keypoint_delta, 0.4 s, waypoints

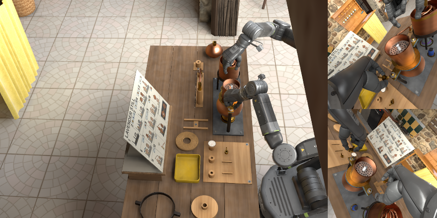R 263 1351 1430, 0 100 0, -91 0 -42, 27, tips 15 18 125, 15 76 125, 7 43 75, -10 40 66, -21 39 60. L 247 1401 1235, -2 100 2, 83 3 -56, 6, tips 15 -31 124, 16 -58 125, 7 -46 63, -10 -43 56, -22 -42 51. Base. Camera 1636, -4 75 66, 100 5 0

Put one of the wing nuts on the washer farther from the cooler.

R500500500496500498504500502t500499500i500500500m500500500r500499500l501500500 L498512524493499505504499498t501485495i502513495m500501501r500501501l500500501 B500501500
